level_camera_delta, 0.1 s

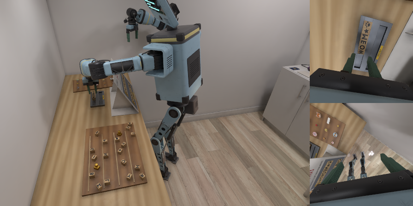R -181 492 1729, 0 100 0, 49 0 87, 110. L -453 772 1286, 0 100 -1, 97 0 24, 36. Base. Camera 849, 1 56 83, 100 -2 0

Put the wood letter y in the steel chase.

R500500500 L500500500 B501499502
